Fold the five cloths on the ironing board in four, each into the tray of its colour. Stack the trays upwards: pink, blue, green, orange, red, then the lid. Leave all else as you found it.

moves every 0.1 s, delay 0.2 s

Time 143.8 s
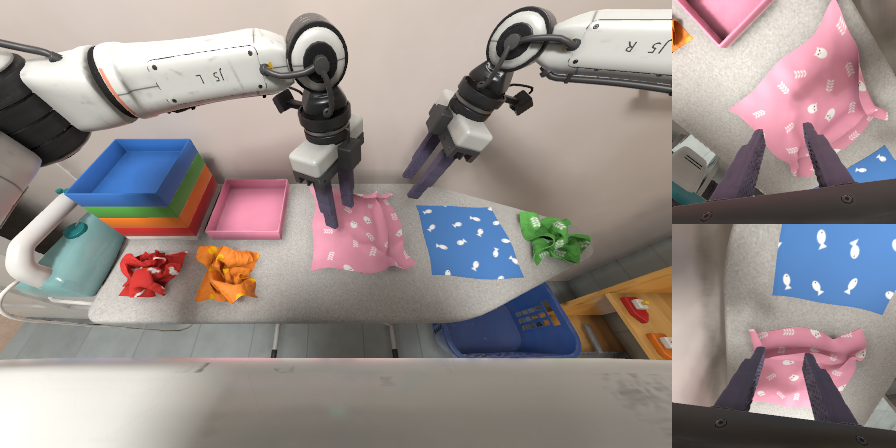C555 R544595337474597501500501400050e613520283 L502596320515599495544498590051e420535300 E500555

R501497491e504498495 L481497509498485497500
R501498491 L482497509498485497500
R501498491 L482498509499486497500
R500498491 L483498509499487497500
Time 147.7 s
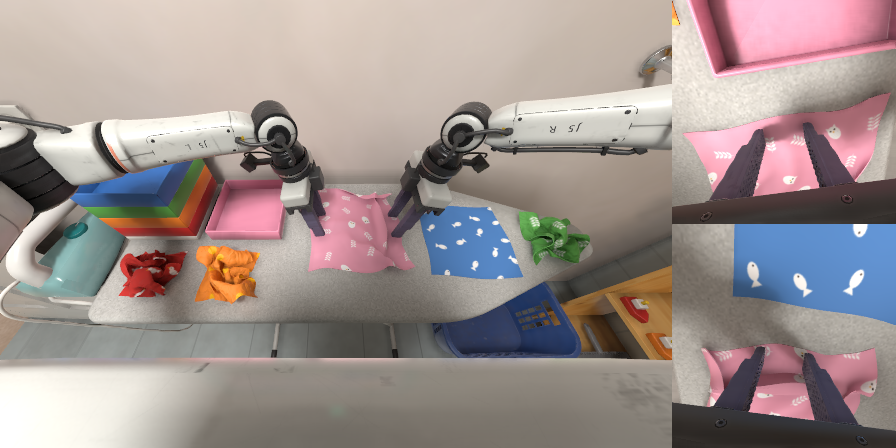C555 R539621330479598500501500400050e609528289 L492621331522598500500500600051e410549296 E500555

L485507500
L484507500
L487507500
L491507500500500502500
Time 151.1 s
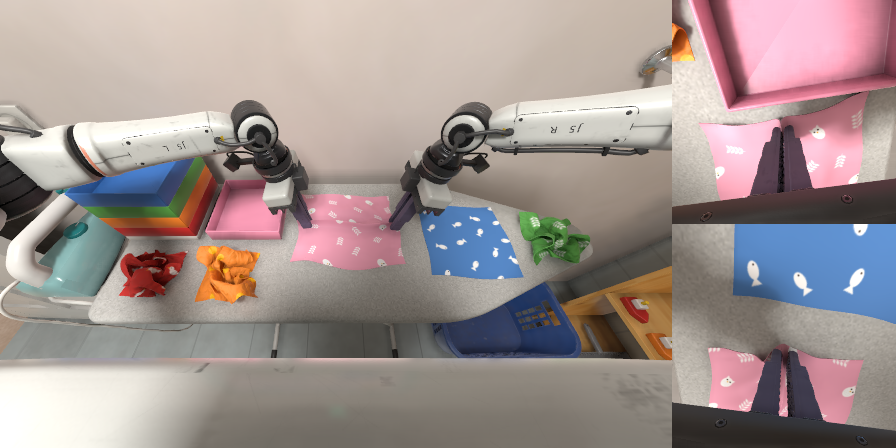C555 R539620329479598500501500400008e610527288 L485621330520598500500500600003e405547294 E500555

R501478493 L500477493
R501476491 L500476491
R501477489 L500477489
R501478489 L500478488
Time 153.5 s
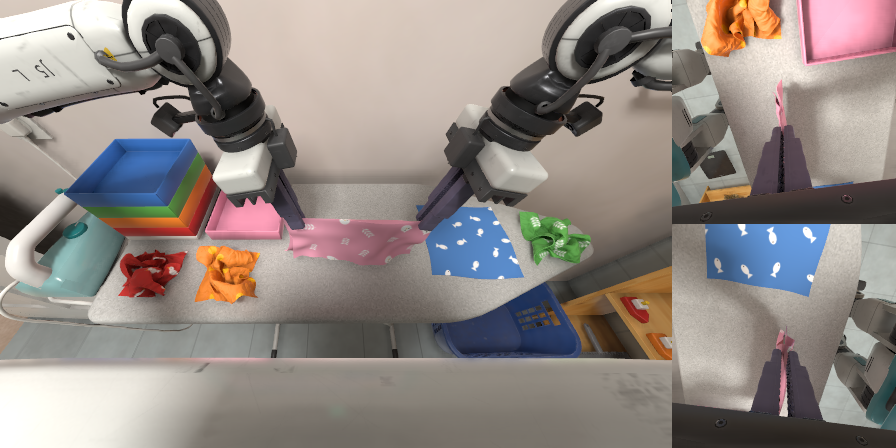C555 R541587307479598499501499400008e621513272 L487587306521598500500500600003e400531290 E500555

L500500500500499500500
hold
L499500500500500500500
R501503502 L500503503
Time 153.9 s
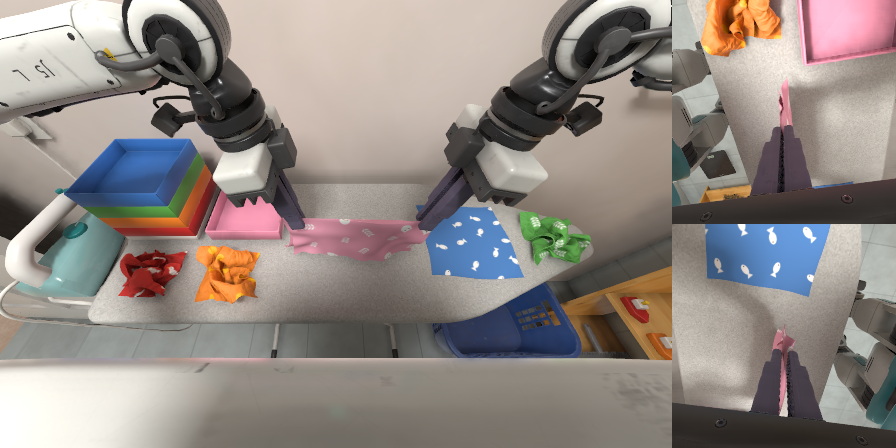C555 R541587307479598499501499400008e621513272 L487587306521598500499500600003e400531290 E500555

R502508506 L502508506
R503512510 L503511509
R504514511 L503513511
R503514512 L503514512
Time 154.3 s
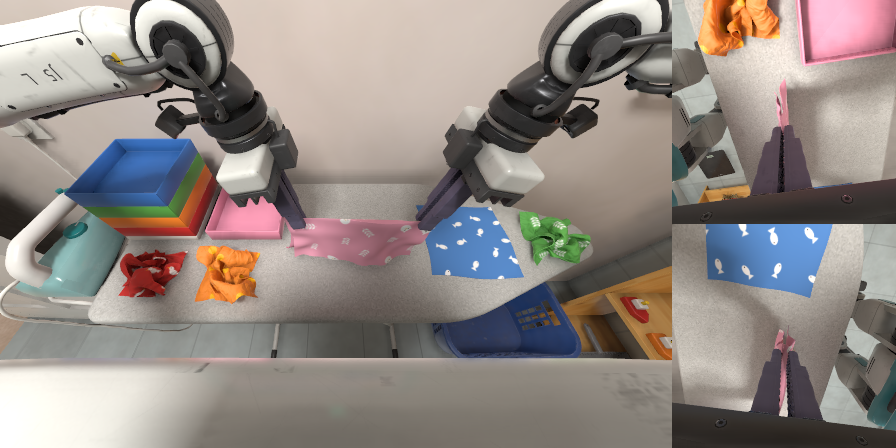C555 R542590309479598499501499400008e621515273 L487590309521598500500500600003e401532291 E500555

R502515513501501500500 L502515513
R501516514e496502506 L501515514
R501516515 L500515515
R500515515 L500515516
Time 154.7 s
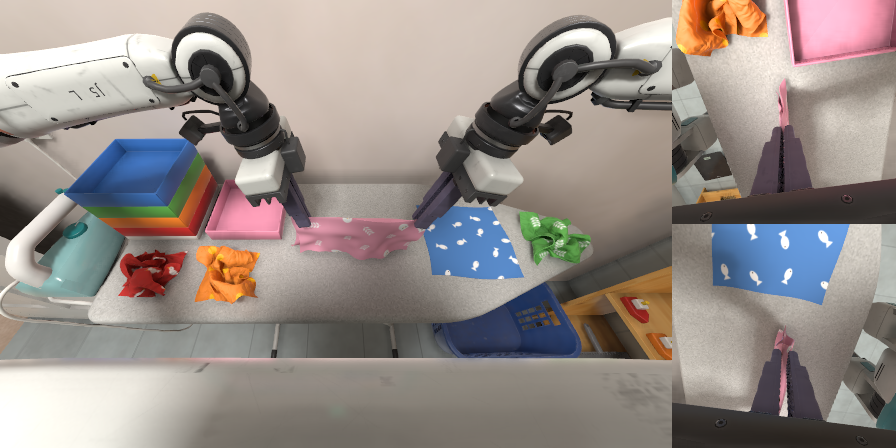C555 R543596315479598500500500400008e620517276 L488596314521598500500500600003e403536293 E500555

R500516516 L500516516
R500516517 L500516517
R500516517 L499516517
R500515517 L499516517
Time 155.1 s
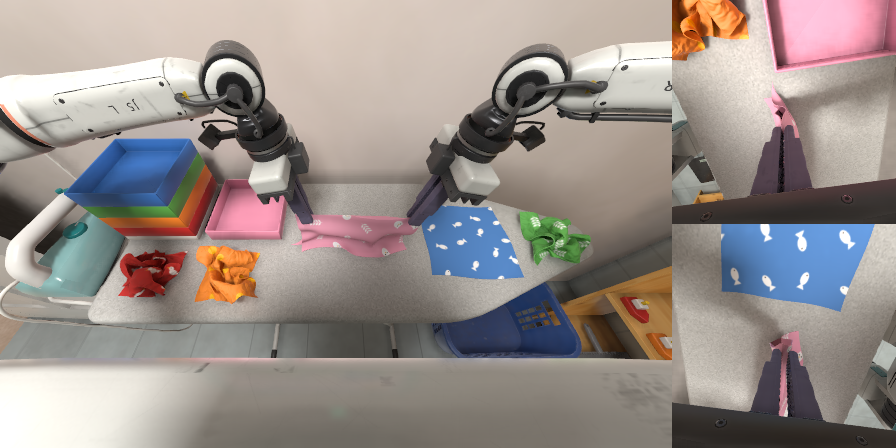C555 R543603322479598500500499400008e617520280 L488603321521598500500500600003e405539294 E500555

R500515517 L500516517
R501515517 L500516517
R501515517 L500515517
R500515517 L500514517
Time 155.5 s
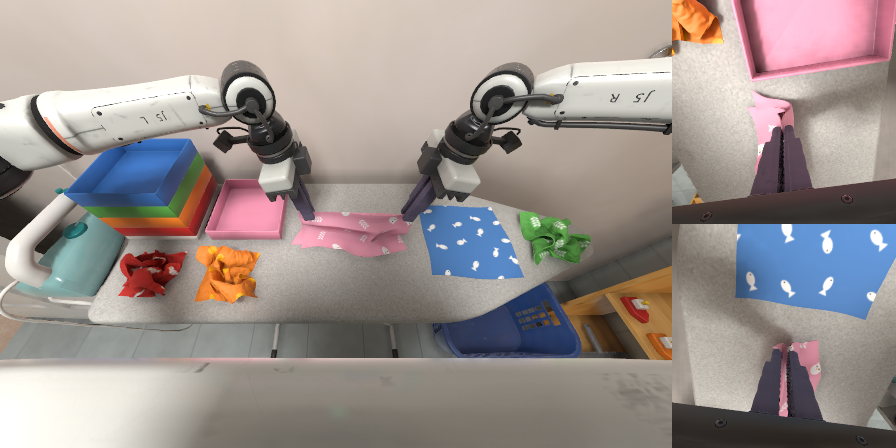C555 R543610329479598500500500400008e613523284 L488610329521598500500500600003e407543295 E500555

R500514517 L500514517
R500512516 L499512516
R500510515 L499510515
R500508515 L500509516
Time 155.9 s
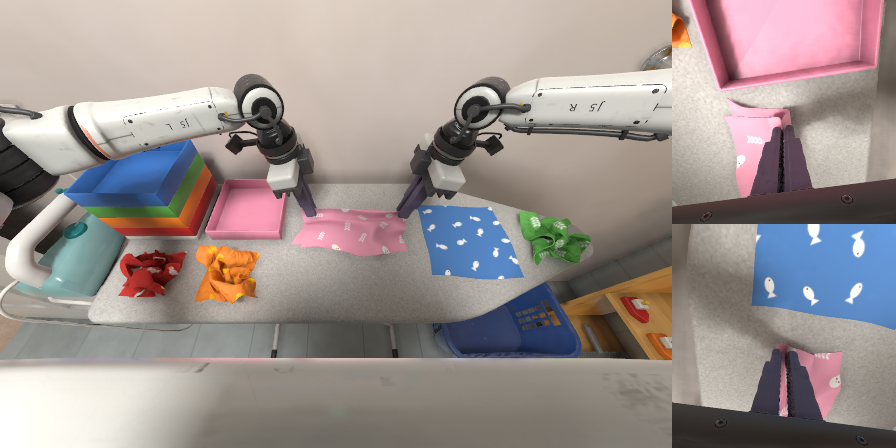C555 R543616336479598500500500400008e609527288 L488616335521598500500500600003e410546296 E500555

R500507515 L500507516
R501505512 L500505512
hold
hold
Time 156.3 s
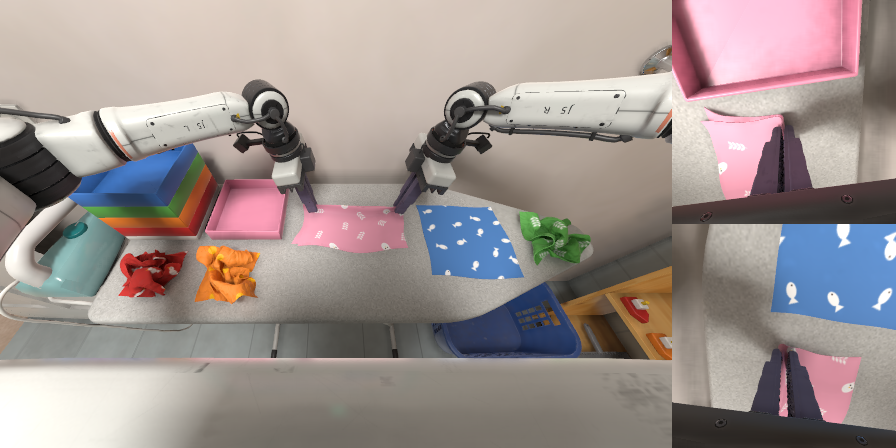C555 R543619342479598500500500400008e606530291 L488619342521598500500501600003e414548298 E500555

hold
R500500501500500500532 L499500500500499500538
hold
L500501500500500500500
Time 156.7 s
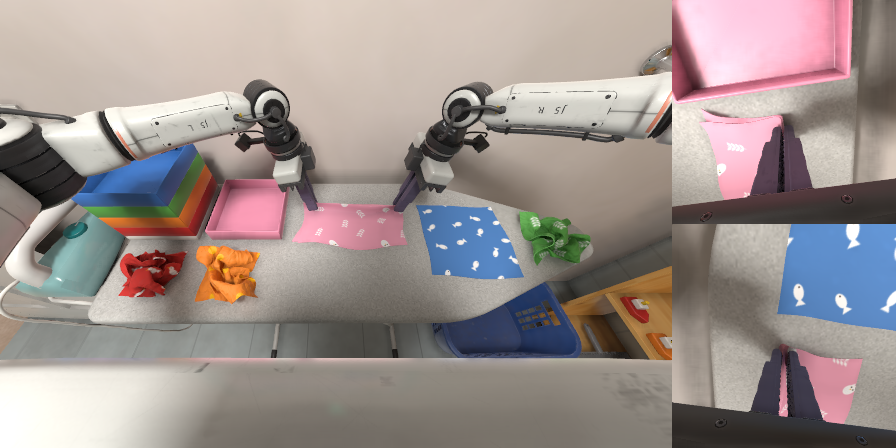C555 R543619343479598500500500400008e606530291 L488619343521598500499500600003e414548298 E500555

hold
hold
hold
hold
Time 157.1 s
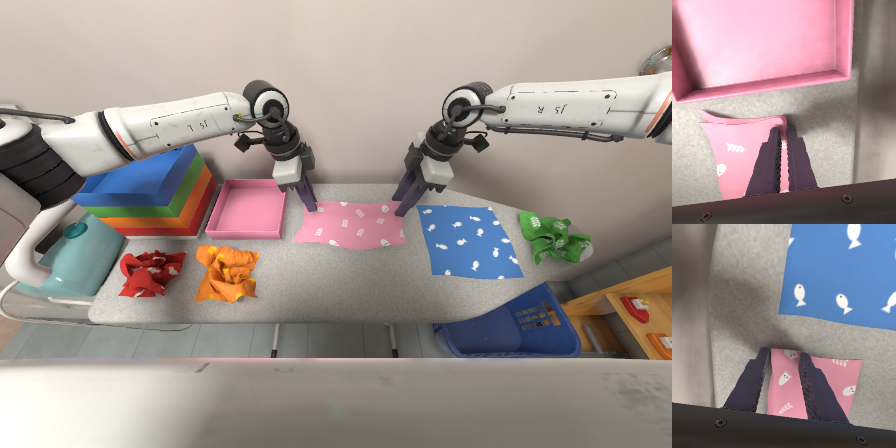C555 R543620343479598500500500400040e606530291 L488619343521598500499500600041e414548298 E500555

hold
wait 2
R501487501e500492499 L499487502
R502476503e501486497 L499475503
R501476502500500501500 L498475502500503500500
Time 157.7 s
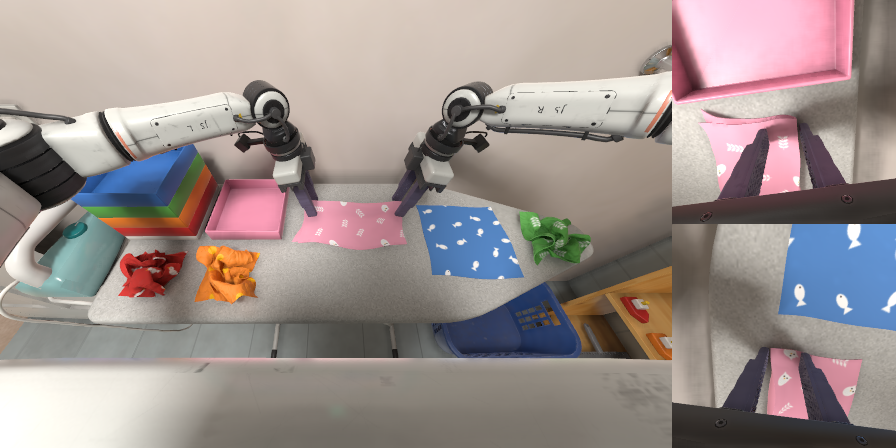C555 R543619343479598500500500400040e606529291 L488619342521598500499500600041e414547298 E500555

R499483501500500502500 L499483500500507501500
R497488500500500503500 L499489500501511502500
R493491498500500504500 L500491498501514502504
R490492496500499504500 L500493495500515502500
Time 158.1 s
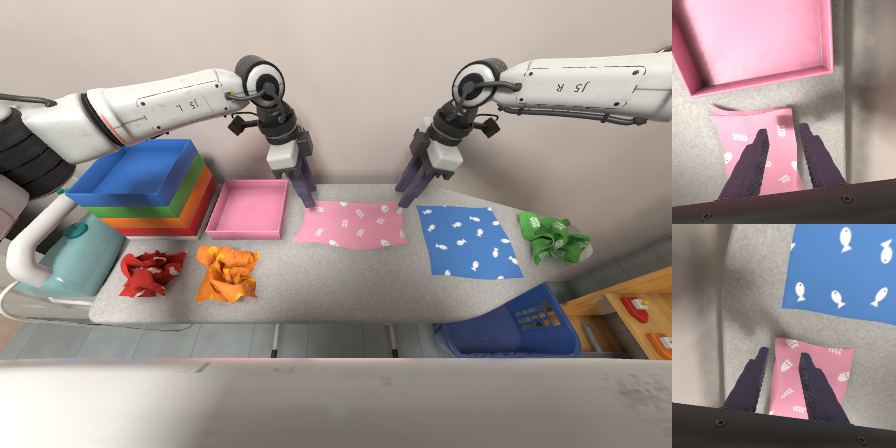C555 R543609344477597500500500400040e607526289 L487609343519598499509499600041e414543298 E500555

R488493495500499504500 L500493495501516502505
R485494494500500505500 L500494494501517502500
R483494493500500505500 L500495493501518502500
R482495492499500505500 L500496492501518502500
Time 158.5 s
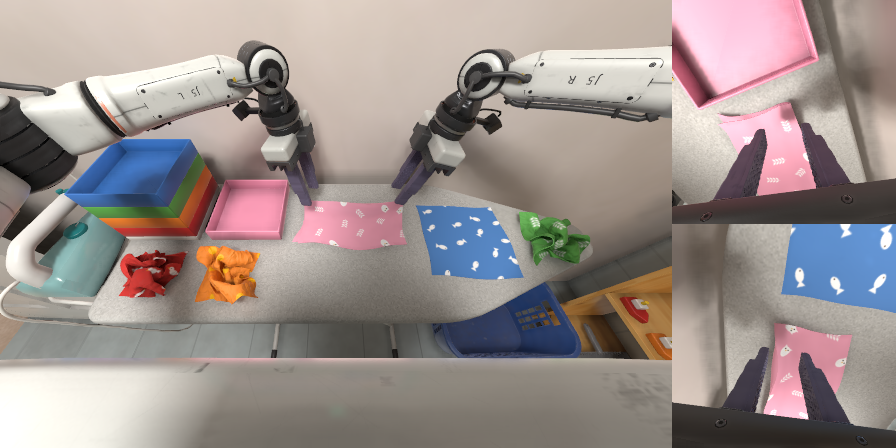C555 R538606342470595500500500400040e609526289 L487606341516599496533499594046e416541299 E500555

R480496493499500505500 L500496492501518502504
R480497493500500505500 L500497492501518503500
R481497492500500505500 L500498492501518503500
R482498493500500505500 L500499493501518502500
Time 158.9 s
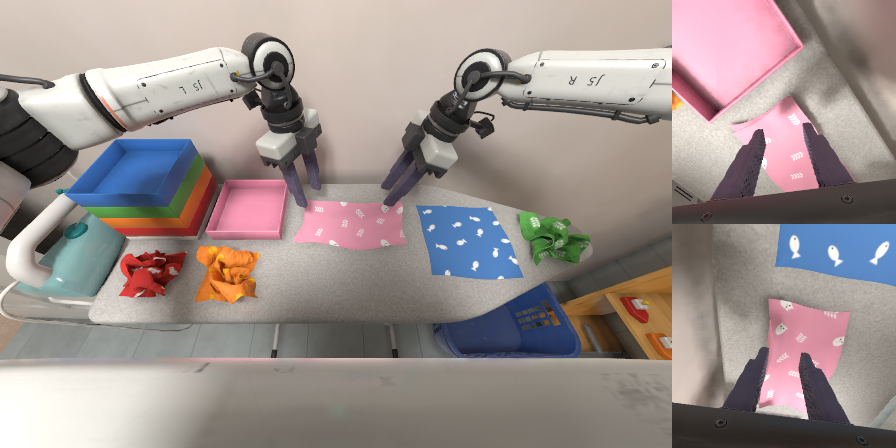C555 R529604338464593500501500400040e608527289 L487605338511599494558499582050e418540300 E500555

R483500493500500505500 L500500494501518501504
R484501494500500505500e499502501 L500501495502518500500
R486502495500500505500e499502501 L501501495503518500500
R485503495500500505500 L501502496503518500500
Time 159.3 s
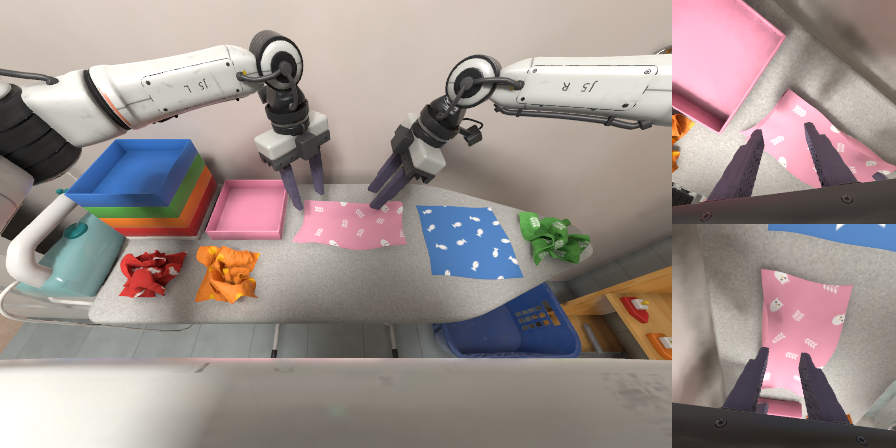C555 R522604335457590500500500400040e608528289 L487604335507600494578498563054e418540300 E500555

R485505494500500504500 L501502496503517500504
R486505495500500504500 L501503496502517500500
R486506495500500504500 L500504496502517500500
R487508495500500504500 L501505496502516499500
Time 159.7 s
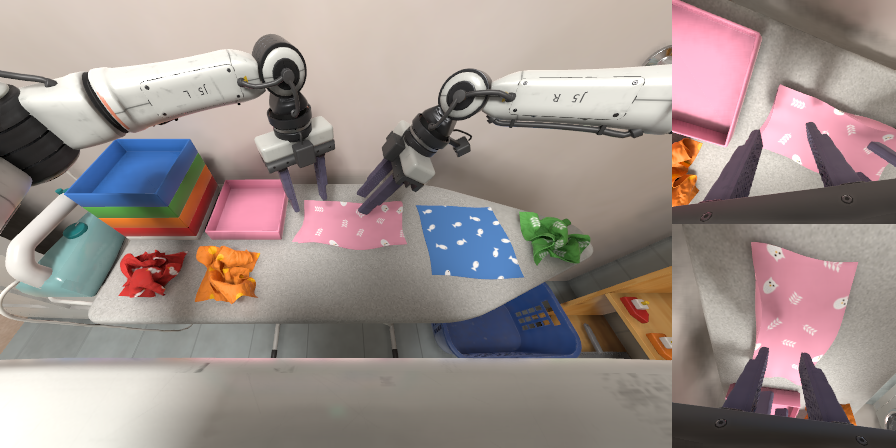C555 R516605333452588500500500400040e607530290 L488605333506600496590496543058e418540300 E500555

R487508495500500504500 L501505496503515499503
R488508496500500504500 L501504496503514500500
R489508496500500504500 L501505496502514500500
R489509496500500504500 L501506497502513500500
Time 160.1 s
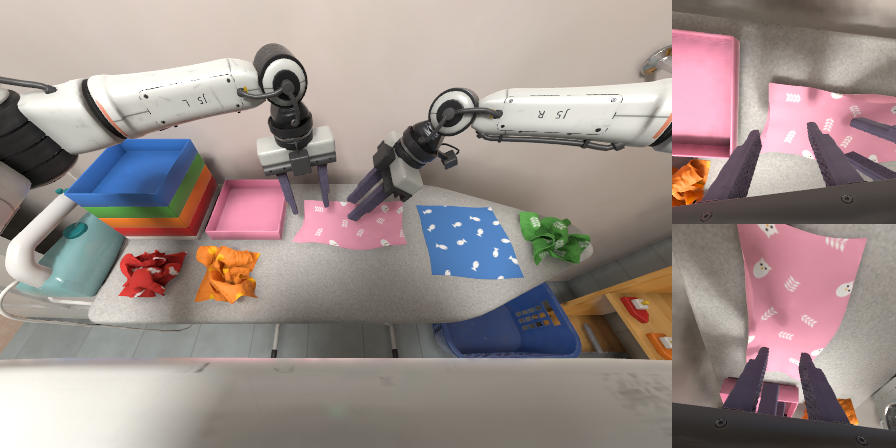C555 R510609331446584500500500400040e607533291 L488607331506600499598494517061e417541299 E500555

R490508496500500503500 L500505497501511500500e497498499
R494505497 L500503498501507500500
hold
hold
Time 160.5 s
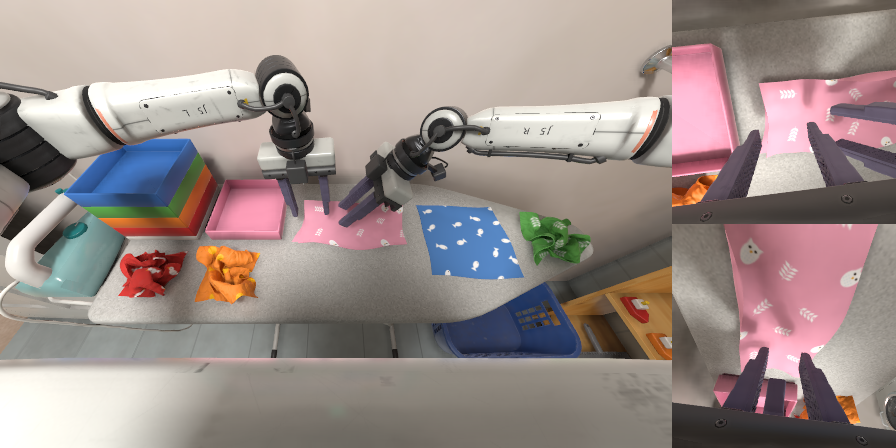C555 R506612329443582499500499400040e606536292 L488609330506600500600494500061e416540299 E500555

R501503502 L500507504
R501506503501500500500 L500514506499500499503
R500509502 L501518505
R500510501 L500518504
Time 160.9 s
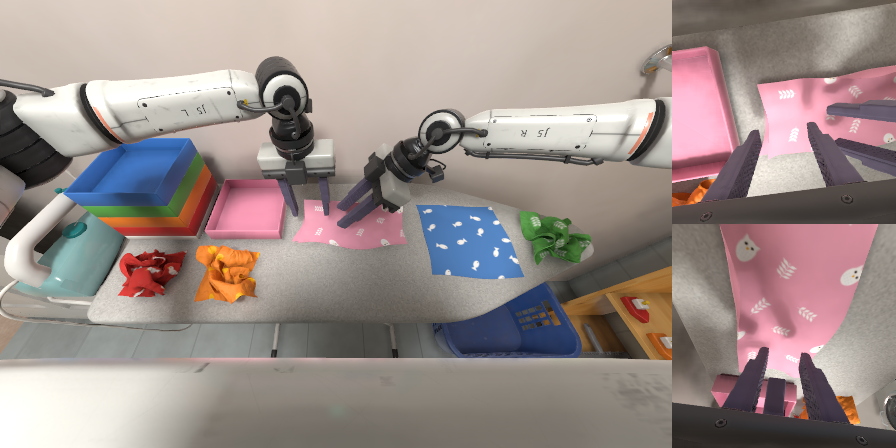C555 R506613330443582500500500400040e606536292 L488611331506600500600494500061e416542299 E500555

R500512501 L500518502
R500513501e497503502 L500517500
R500509500 L500511500
hold
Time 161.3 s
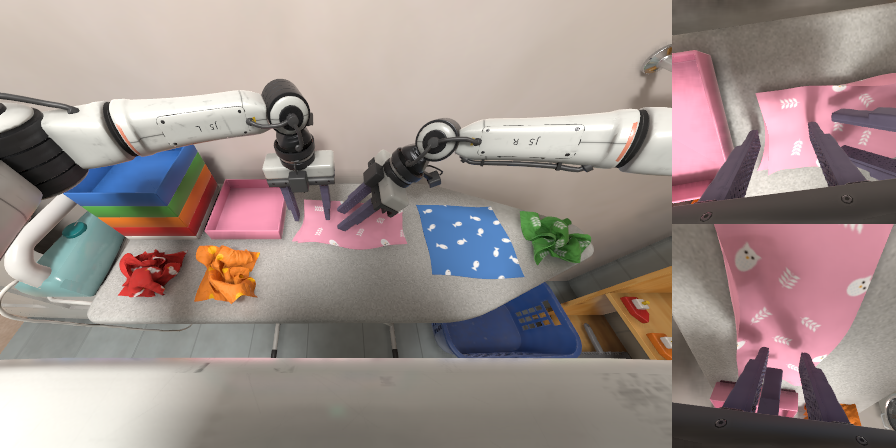C555 R506619330443582500501500400040e605539293 L488620332507600499600493500064e417546299 E500555

hold
R500500500
hold
L500501500
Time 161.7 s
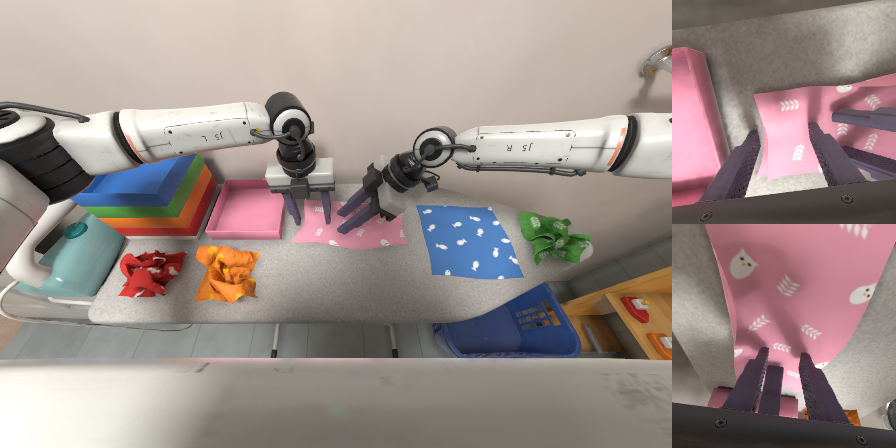C555 R506620330443582500500500400040e605539293 L489621332507600499600493500064e417546299 E500555

R499501500 L500502500
L500503500
L500503500
R500501500 L500504500
hold
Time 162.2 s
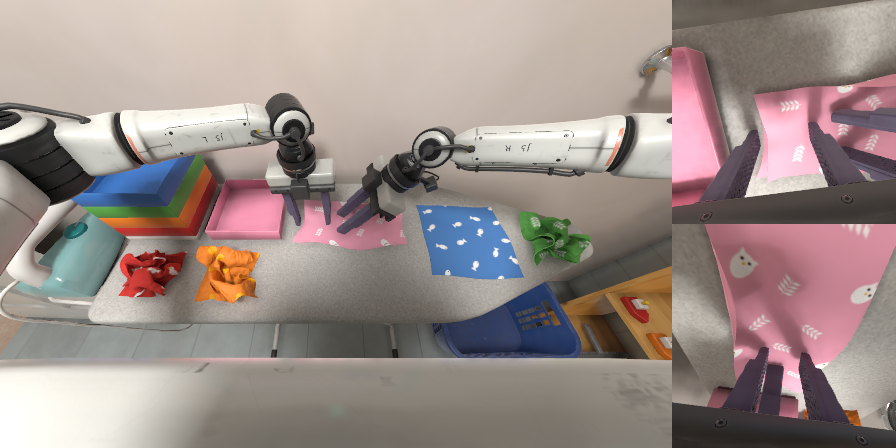C555 R506620330443582500500500400040e604539293 L489622333507600500600493500064e417547299 E500555

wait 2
L501503500500500499491
hold
L502503500500500499480
L503503500
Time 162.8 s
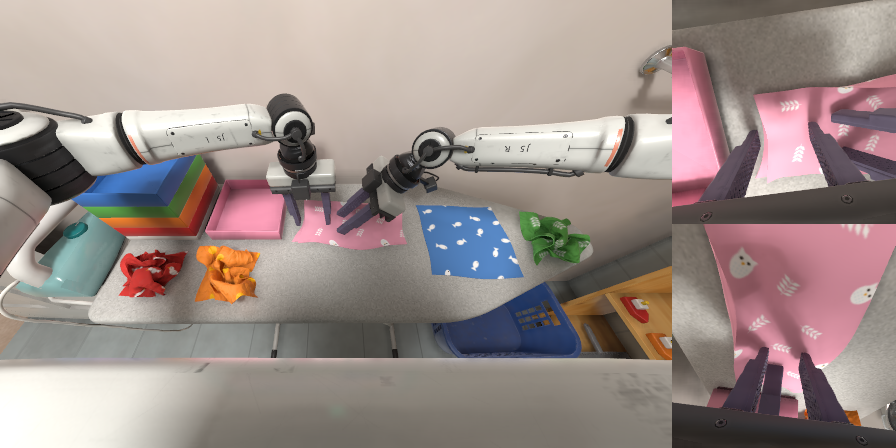C555 R506620330443582500500500400040e604539293 L489622333506600500600494500064e418547299 E500555

L505502500500500498476
hold
L503502500500500497490
L503502500
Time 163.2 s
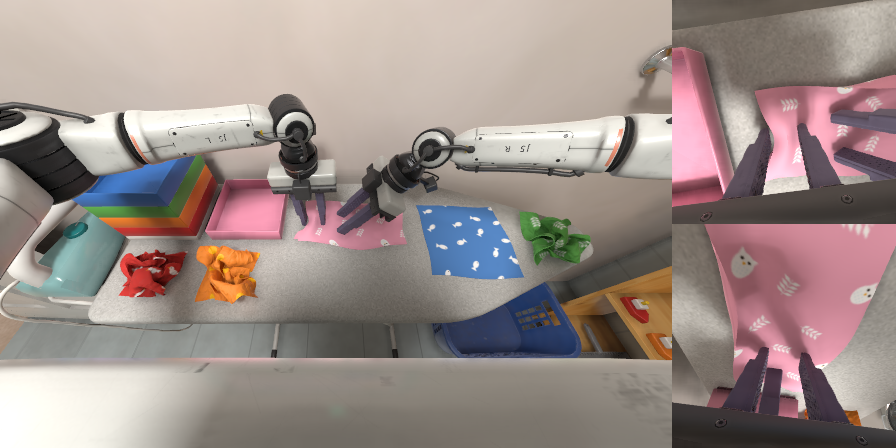C555 R506620330443582500500500400040e604539293 L489622333506600500600494500035e418547300 E500555

L503502500500500498497
hold
R500501500
hold
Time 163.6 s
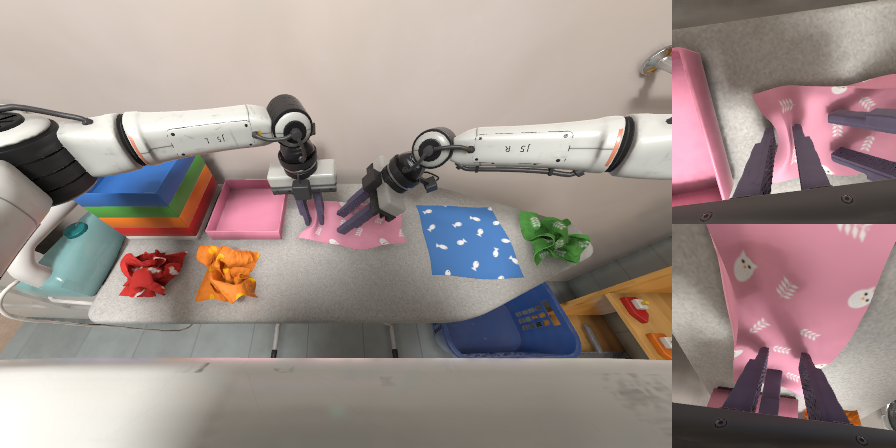C555 R506620330443582500500500400040e604539293 L490622333508600500600492500024e418547299 E500555

hold
L503502500500500498490
L504502500
L502502500500499498500
hold
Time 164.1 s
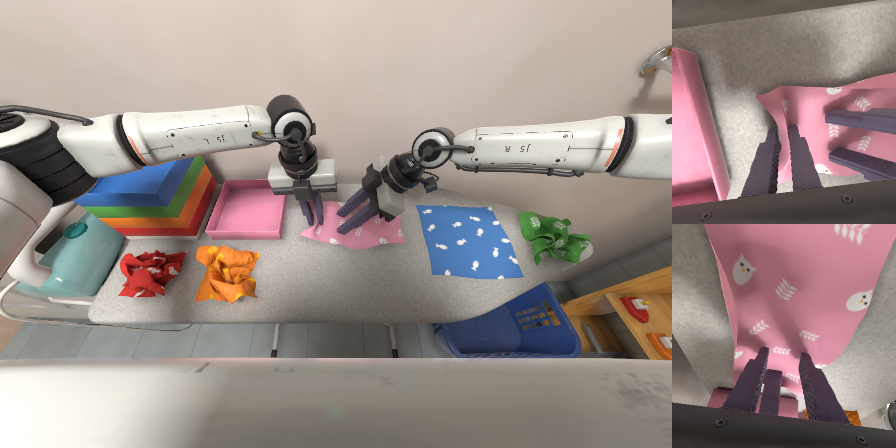C555 R506620330443582500500500400040e604539293 L490622333509600500600491500014e417547299 E500555

L500500500500500501500
L500500500500501501500
R500500500
hold
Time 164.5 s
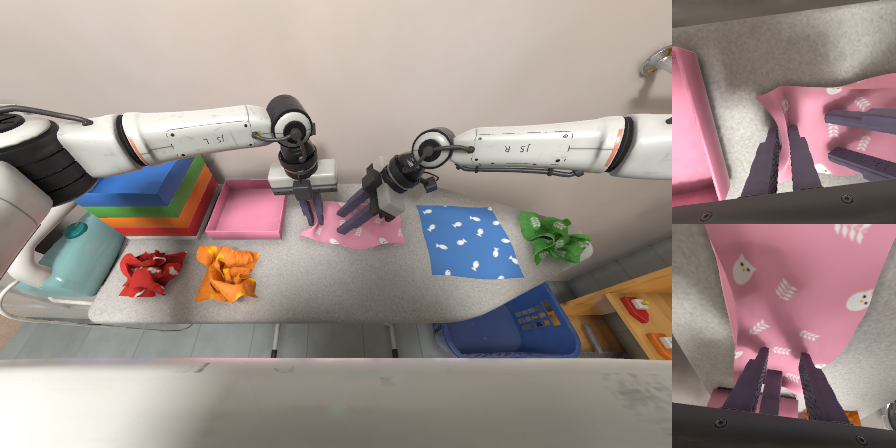C555 R506620330443582500500500400040e604539293 L490622332509600500600491500014e417547299 E500555

hold
L500500501500500500493
L500500500500500500493
L500501500500500500493
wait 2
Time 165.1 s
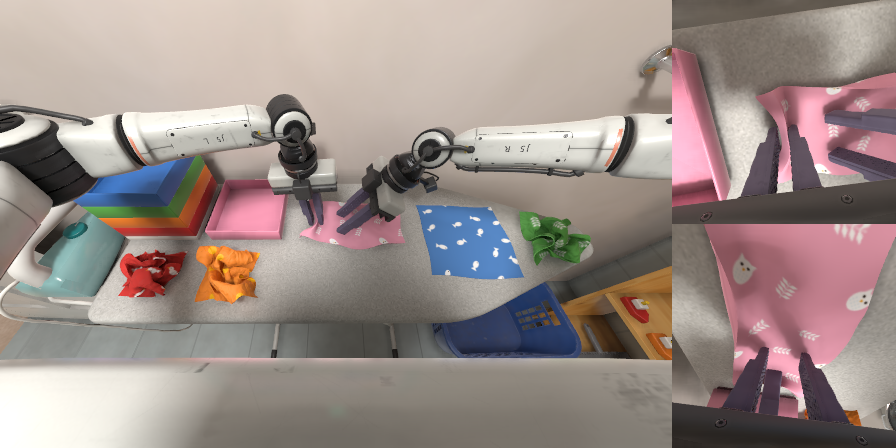C555 R506620330443582500500500400040e604539293 L490622332509600500600491500014e417547299 E500555

hold
hold
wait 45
R502491500 L499500500
R505482500 L499499500
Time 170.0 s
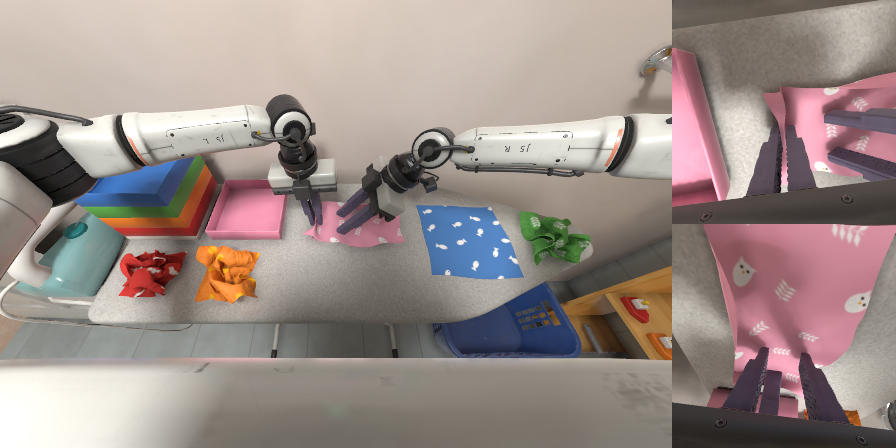C555 R506620330443582500500500400040e604539293 L491622333509600500600491500008e417548299 E500555

R509477500500500497500 L499497500500499502500
R513478499500500493500 L499495500500499504500
R517479497500500492500 L499493500500500505500
R520481496500500492500 L499492500500500505500
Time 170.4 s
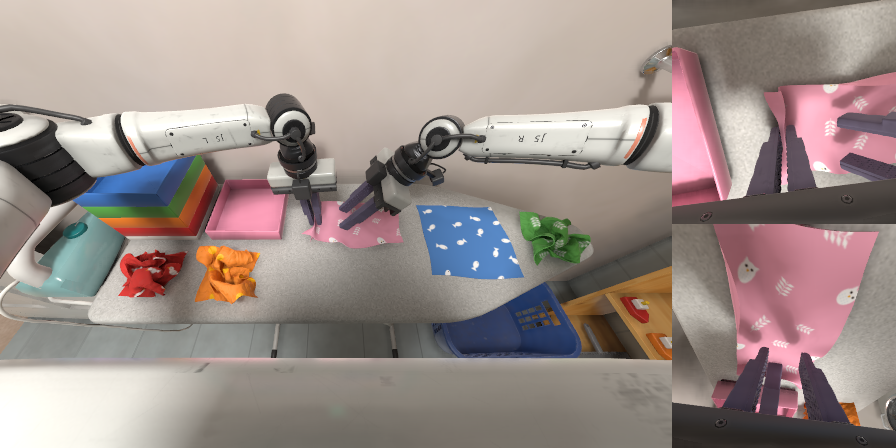C555 R509611330447585500500501400040e606533291 L490621332506600500600494501008e418546300 E500555

R522484495500500492500 L499492500500500504500
R520487495499500493500 L499493500501500503500
R512492497499500496500 L500496500500500502500
L500499500500500501500
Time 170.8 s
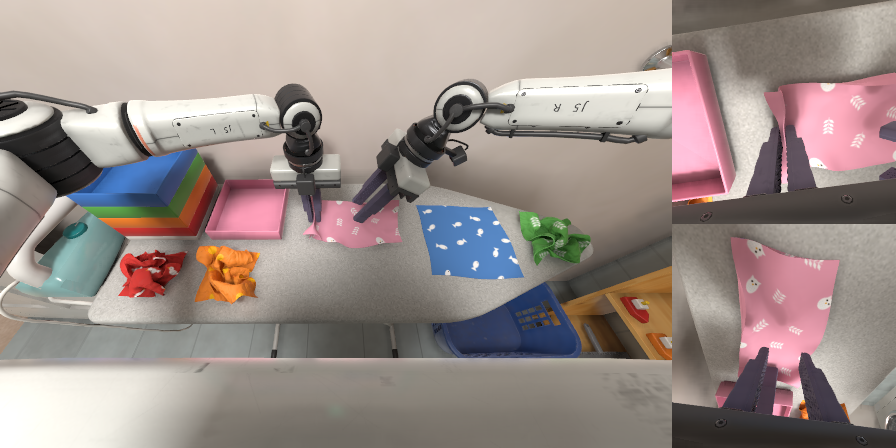C555 R517605328456590500500501400040e609526288 L489618333501600500600499501008e421544301 E500555

hold
R500501500
hold
R502499500 L501497500
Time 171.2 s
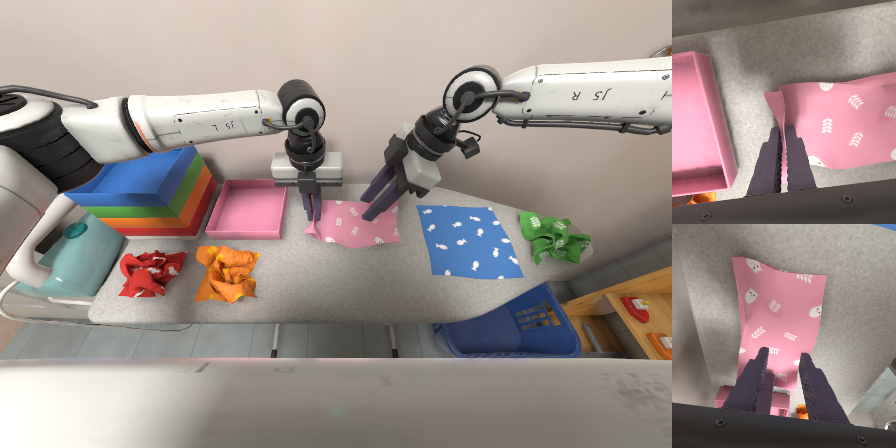C555 R519603328458591500500500400040e609525288 L489617332500600500600500501008e422543301 E500555

R507495500500500499500 L502488500500499500500
R512491499500500497500 L502480500500498500500
R515490498500500497500 L501477500500497500500
R515490498500500497500e505490493 L501477499
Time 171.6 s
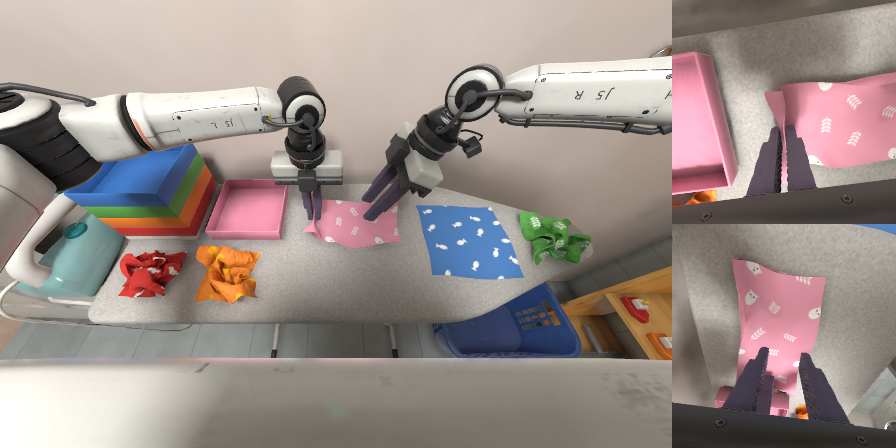C555 R522601328459591500500500400040e611524287 L490612333500600500600500502008e422541301 E500555

R514490499500500497500 L501476500499498500500
R515491499500500497500 L501476500499497500500
R515492498500500497500 L500476500500497501500
R515493498500499497500 L500475499500496500500
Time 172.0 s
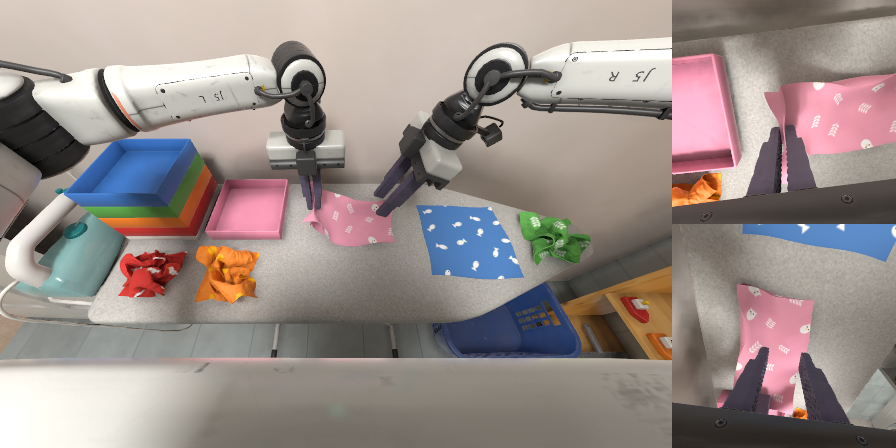C555 R529597327463593500500500400040e613521283 L490602332500600500600500506008e422536301 E500555

R514494499500500497500 L500473500500493500500
R514495499500500497500 L498473500500490500500
R514495498500500496500 L498471500500489500500
R515495498500500496500 L496470499500488500500
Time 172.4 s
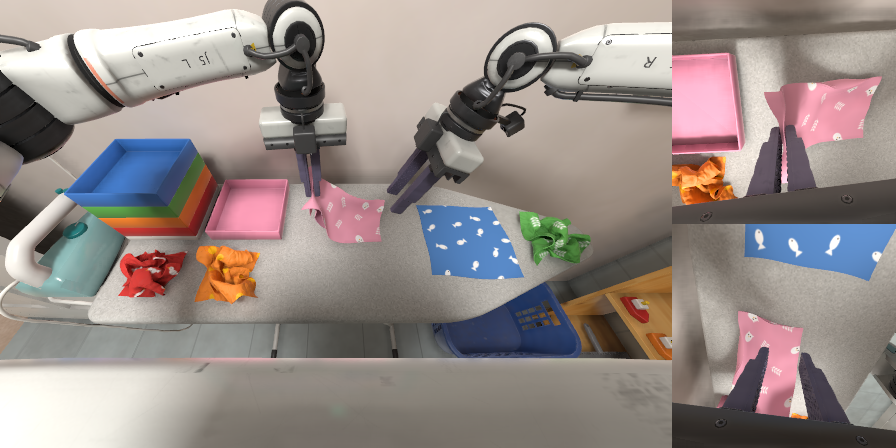C555 R535594326467595500501500400040e616519281 L490590332500600500599500516007e422531301 E500555

R515496498500500497500 L495470499500488500500
R514496498500500497500 L494470500500488501500
R514496498500500496500 L493471500499488501500
R513497498500500496500 L492473499500488500500e497482495
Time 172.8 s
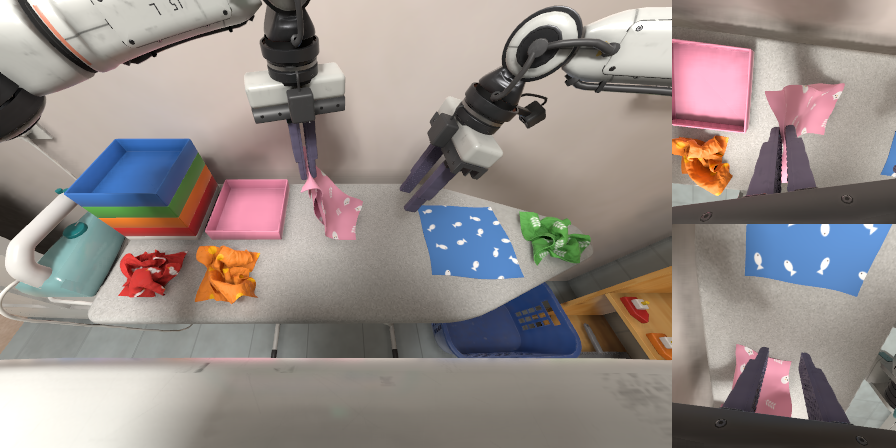C555 R542592325472596500501500400040e618518278 L488577332500600500594500534007e422524299 E500555

R512497497499500497500 L491475499500487500500e494478492
R510497497500500497500 L491478499500487500500e495479492
R510498498500500497500 L492482499500487500500e495485493
R509499499500500497500 L492486498500487500500
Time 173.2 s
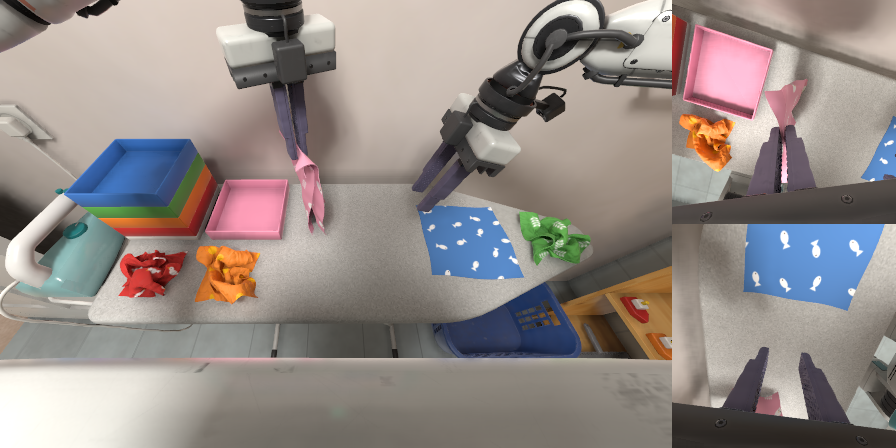C555 R546591324476597500500500400040e619517276 L485567332500600500587500549007e420516297 E500555

R507499499 L491488499500488500500
R506499498 L490490498500488500500e494488493
R505499498 L490491498500487500500e493485491
R505498498 L490491498500487500500e493489493
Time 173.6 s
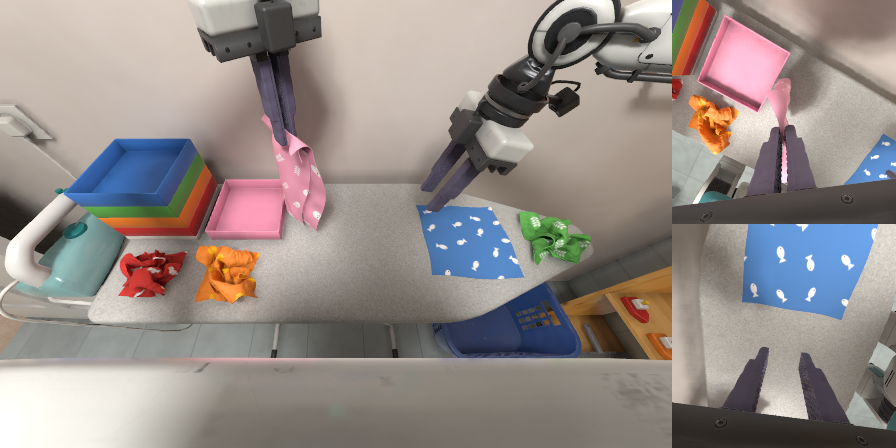C555 R550590324480598500501500400040e621517274 L481560331500600500575500566007e418511294 E500555

R504498498 L489491498500487500500e493493494
R504499498 L488492498500488500500
R504500498 L488493498500488500500
R504499498 L488494498500488500500
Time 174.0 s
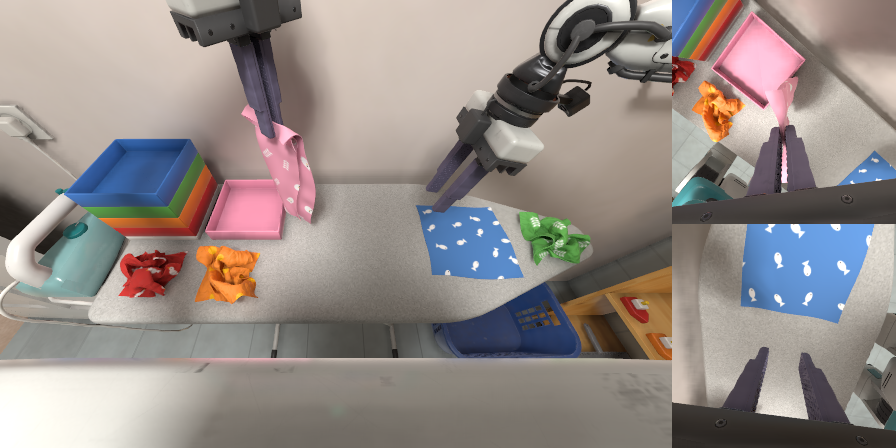C555 R552590323480598500501500400040e622517273 L477557330500600500562500578007e414507291 E500555

R504499498 L487495497499488500500
R504499498 L486495497499488500500
R504500499 L486496498500488500500
R504500499 L486497498500488501500
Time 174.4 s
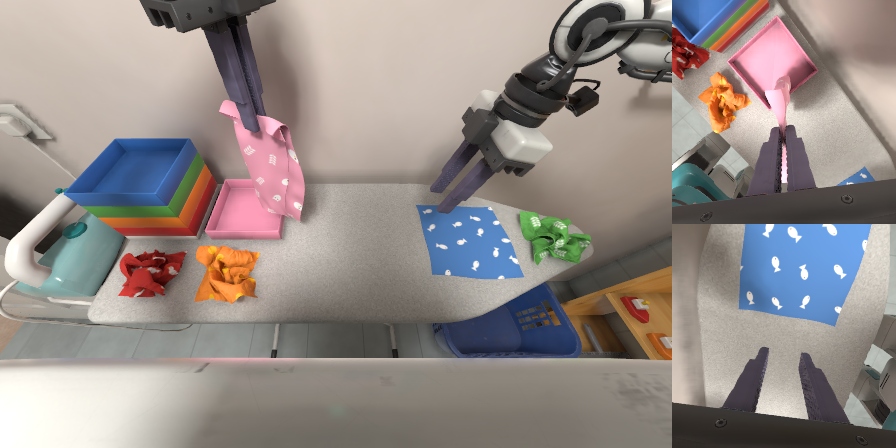C555 R554589322479598500501500400040e623518271 L470554329500600500545500589007e410506288 E500555

R504500500 L487498497500488501500
R505500500 L486498497500489500500
R505500500e502498497 L486499497500489500500
R505500500e502497496 L485500497500489500500
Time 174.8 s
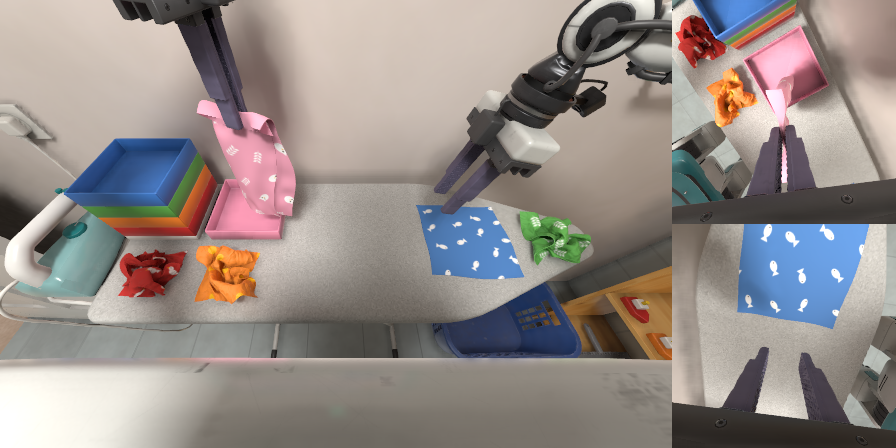C555 R556589322479598500501500400040e624518270 L464553328500600500528500596007e405506285 E500555

R506500500 L485501497500490500500
R506500500 L484501497500491500500
R506499500 L484501497500491500500
R507499500 L484502497500491500500
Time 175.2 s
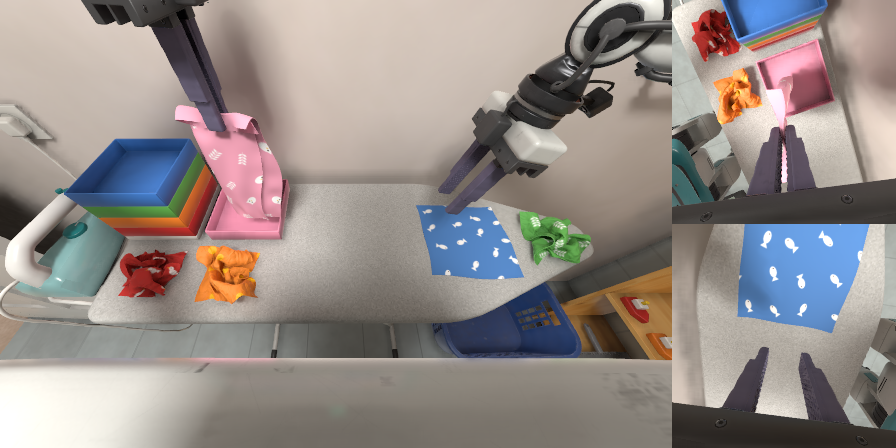C555 R558589322479598500501500400040e625518269 L458553327500600500515500599007e400507282 E500555

R507500500 L484502497500491501500
R505500500 L487502497500493501500
L493502499500496500500
R501500500
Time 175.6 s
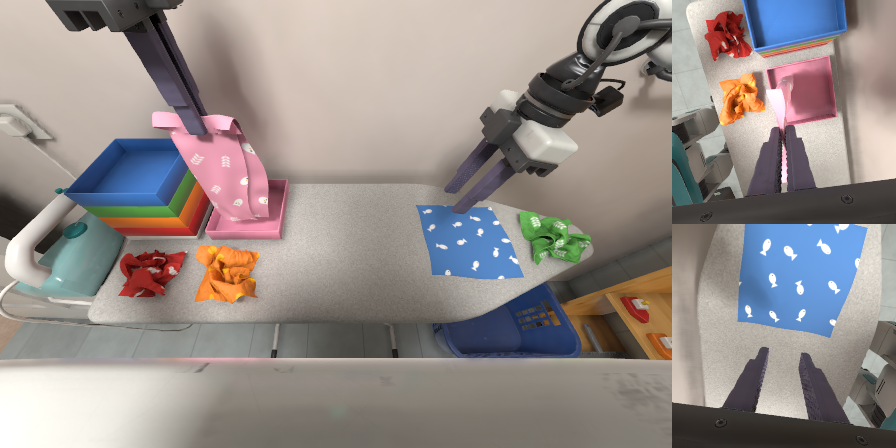C555 R561589322479598500501500400040e627519267 L451554325500600500502500600007e396508279 E500555

L500500500
hold
hold
hold
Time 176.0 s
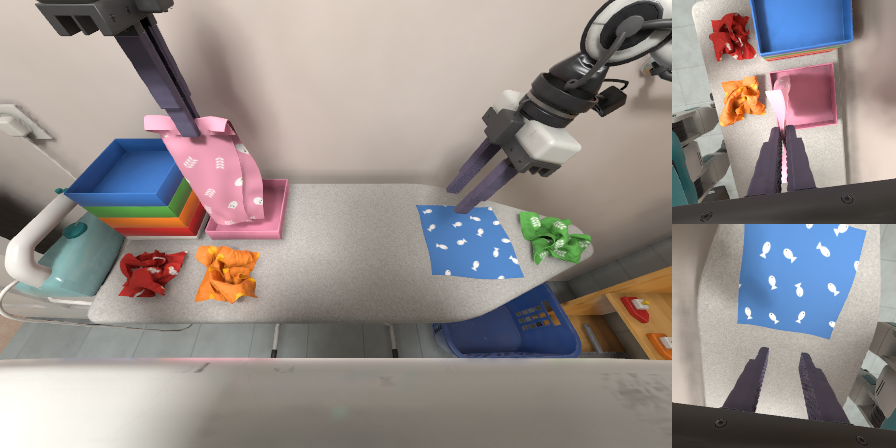C555 R561589322479598500501500400040e627519267 L450554325500600500499500600007e395508279 E500555

hold
hold
hold
hold
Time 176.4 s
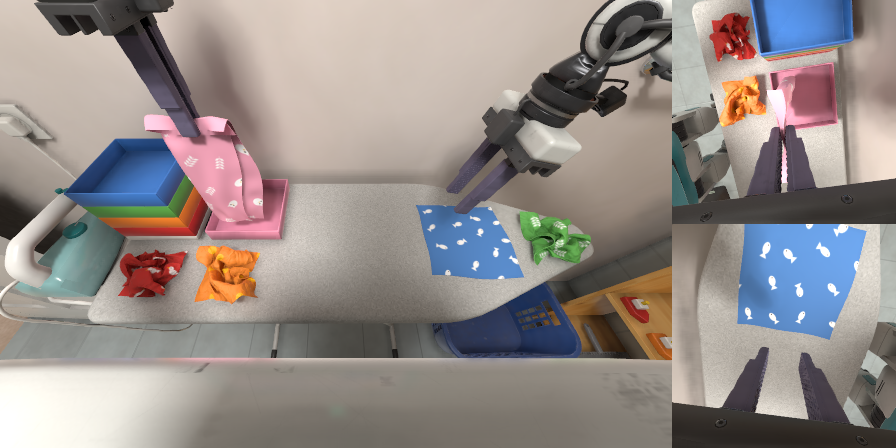C555 R561589322480598500501500400040e627519267 L450554325500600500500500600007e395508279 E500555

hold
hold
hold
hold
